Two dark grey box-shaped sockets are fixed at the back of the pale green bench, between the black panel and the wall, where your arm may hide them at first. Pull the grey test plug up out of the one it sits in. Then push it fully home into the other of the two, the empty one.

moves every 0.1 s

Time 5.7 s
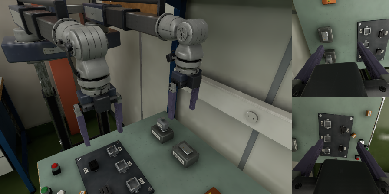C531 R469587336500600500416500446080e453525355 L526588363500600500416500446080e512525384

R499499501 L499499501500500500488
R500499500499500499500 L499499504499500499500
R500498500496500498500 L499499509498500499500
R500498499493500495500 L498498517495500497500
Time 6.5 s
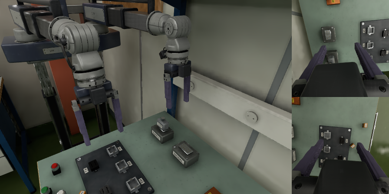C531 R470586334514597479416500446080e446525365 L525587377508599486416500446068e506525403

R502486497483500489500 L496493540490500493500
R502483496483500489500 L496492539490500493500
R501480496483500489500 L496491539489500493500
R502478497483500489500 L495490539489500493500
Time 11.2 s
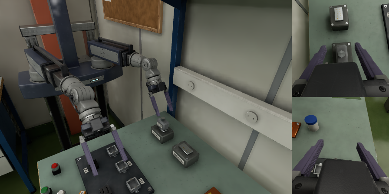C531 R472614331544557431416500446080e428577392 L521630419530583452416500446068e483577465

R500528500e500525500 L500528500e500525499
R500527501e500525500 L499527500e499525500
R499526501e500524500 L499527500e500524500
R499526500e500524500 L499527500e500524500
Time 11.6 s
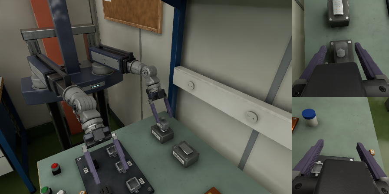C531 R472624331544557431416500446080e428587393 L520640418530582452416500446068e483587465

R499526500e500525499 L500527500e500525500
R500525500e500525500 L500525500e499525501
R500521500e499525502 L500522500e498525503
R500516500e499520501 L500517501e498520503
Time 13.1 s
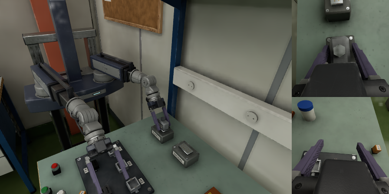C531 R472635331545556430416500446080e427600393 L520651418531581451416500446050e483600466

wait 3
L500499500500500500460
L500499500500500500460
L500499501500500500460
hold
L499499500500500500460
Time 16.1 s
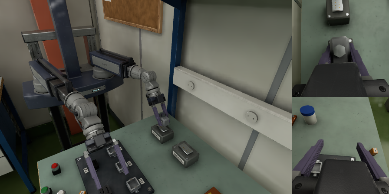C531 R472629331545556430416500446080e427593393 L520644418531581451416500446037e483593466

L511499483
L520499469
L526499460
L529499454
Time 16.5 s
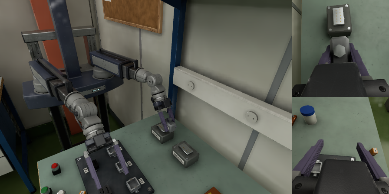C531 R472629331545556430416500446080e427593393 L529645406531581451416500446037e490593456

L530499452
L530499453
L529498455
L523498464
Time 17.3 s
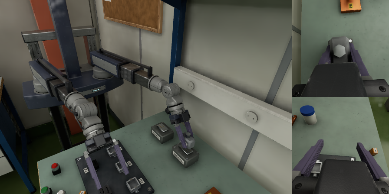C531 R472629331545556430416500446080e427593393 L543645383531581451416500446037e507593432

hold
hold
L500499500
hold
R499500500 L500500500
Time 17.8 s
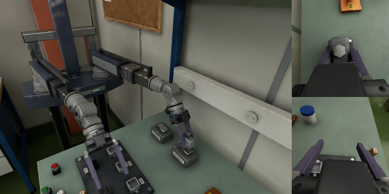C531 R472629331545556430416500446080e427593393 L544645383531581451416500446037e507593432

hold
R499501500 L499501501
R500502500 L499502501
R500503500 L499503501
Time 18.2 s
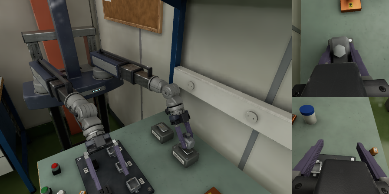C531 R472630331545556430416500446080e427594393 L543646383531581451416500446037e507594432

R500503500 L500503500
R499504501 L500503500
R499504501 L499504500
R499505501 L499505500
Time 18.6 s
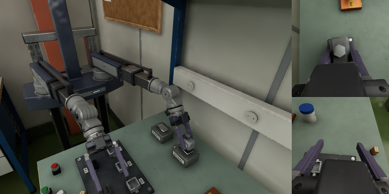C531 R472632331545556430416500446080e427596393 L543647383531581451416500446037e507596432

R500504500 L499504500
R500505500 L500504500
R500504500 L500504500
R499505500 L500505501
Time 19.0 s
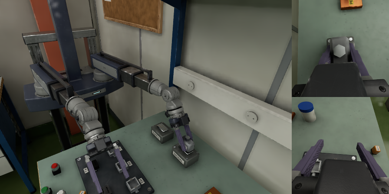C531 R472634331545556430416500446080e427598393 L544650382531581451416500446037e507598432

R499504500 L499504501
R499504500 L499504501
R500503501 L499503500
R500503500 L500503500
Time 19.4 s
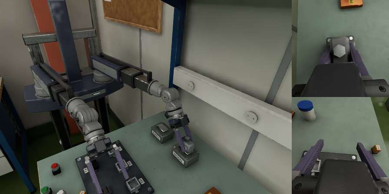C531 R472635331545556430416500446080e427600393 L543651383532581450416500446037e507600432

R501504500 L500504500
L500505500
R501500499 L501500499500500500500
hold
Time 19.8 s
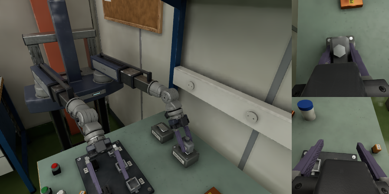C531 R472635331545556430416500446080e427601393 L543651383532581450416500446037e507601432

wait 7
L501500499500500500531
hold
hold
hold
hold
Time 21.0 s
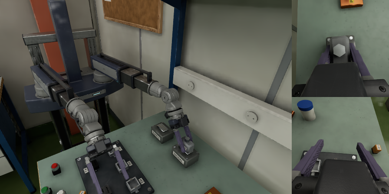C531 R472636331545556430416500446080e427601393 L544651383532581451416500446044e507601432

hold
R499498501
L499498501
hold
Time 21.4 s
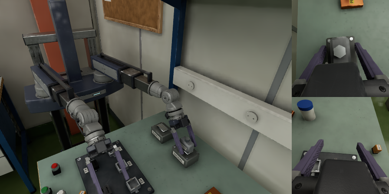C531 R472636331545556430416500446080e427601393 L544651382532581450416500446068e507601432

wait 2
R500498500 L500498500
R500493500e500494500 L500493500e500494500
R500485500e500486500 L499485500e500486500
R499476500e500479501 L499476500e499479501
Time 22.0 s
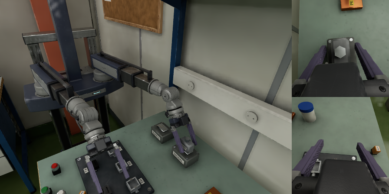C531 R472632331545556430416500446080e427598393 L544648382532581450416500446068e507598432

R499470501e499476502 L499470500e498476502
R499467501e498475502 L500467500e498475504
R500469500e499475502 L500468501e498475503
R500470500e500476500 L500470501e499476502
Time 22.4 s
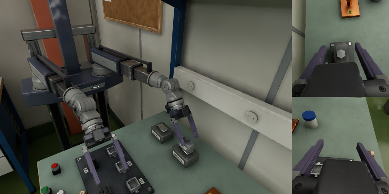C531 R472621331545554429416500446080e427589394 L544637382533579449416500446068e506589432

R500471500e500475500 L499470500e500475501
R499472500e500475500 L499471500e500475500
R499472500e500476500 L499471500e500476500
R499472500e500475500 L500471500e500475500
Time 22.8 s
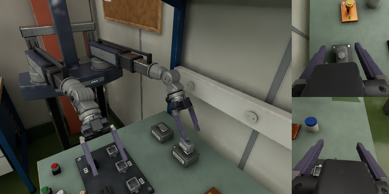C531 R472611331545554429416500446080e427578393 L544627382533580449416500446068e506578432

R500475501e501476499 L500474500e501476499
R500481500e501479498 L500481500e502479497
R500490500e501489499 L499490500e501489498
hold
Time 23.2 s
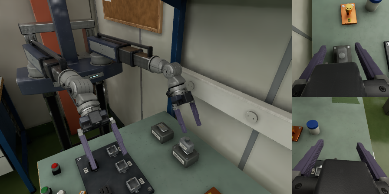C531 R472606331545556430416500446080e427570393 L544621382532581450416500446068e507570432

hold
L500499501
hold
hold
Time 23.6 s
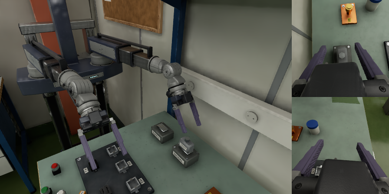C531 R472606331545556430416500446080e427571393 L544621382532581450416500446068e507571432

hold
hold
hold
hold
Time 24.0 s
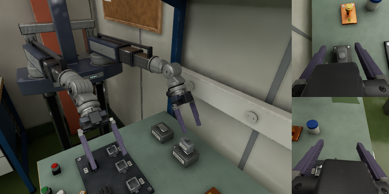C531 R472606331545556430416500446080e427571393 L544621382532581450416500446068e507571432

done
